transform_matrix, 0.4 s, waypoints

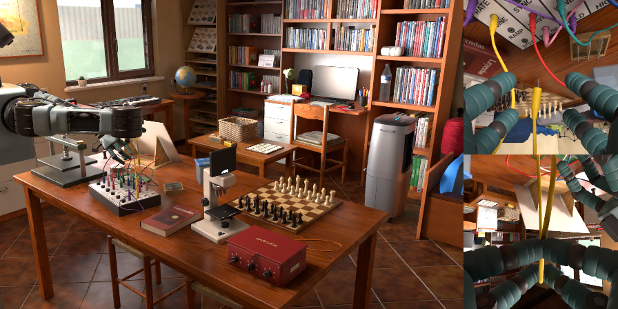R 553 -43 1114, 61 61 -50, -71 71 0, 0, tips 19 -4 109, 19 7 109, -19 7 129, -19 -7 129. L 554 31 975, 47 -44 -77, 71 70 3, 39, tips 19 27 131, 19 -28 131, -19 -28 131, -19 28 131. Base. Camera -434 -1495 1538, 70 64 -30, 67 -74 0
right matrix: -0.354 -0.707 0.612 0.553 -0.352 0.707 0.613 -0.043 -0.866 0.001 -0.499 1.114; gripper: 0.000; thumb: 0.019 -0.004 0.109; index: 0.019 0.007 0.109; middle: -0.019 0.007 0.129; ring: -0.019 -0.007 0.129
left matrix: -0.526 0.710 0.468 0.554 0.558 0.703 -0.441 0.031 -0.643 0.029 -0.766 0.975; gripper: 0.039; thumb: 0.019 0.027 0.131; index: 0.019 -0.028 0.131; middle: -0.019 -0.028 0.131; ring: -0.019 0.028 0.131
base: 0.000 0.000 0.000

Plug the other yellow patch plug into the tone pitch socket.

right matrix: -0.354 -0.707 0.612 0.554 -0.351 0.707 0.614 -0.044 -0.867 0.003 -0.498 1.114; gripper: 0.001; thumb: 0.019 0.010 0.097; index: 0.019 -0.014 0.088; middle: -0.019 0.003 0.128; ring: -0.019 -0.003 0.128
left matrix: -0.487 0.707 0.513 0.586 0.599 0.698 -0.393 -0.011 -0.636 0.116 -0.763 0.976; gripper: 0.010; thumb: 0.019 0.017 0.129; index: 0.019 -0.015 0.128; middle: -0.019 -0.015 0.128; ring: -0.019 0.014 0.128
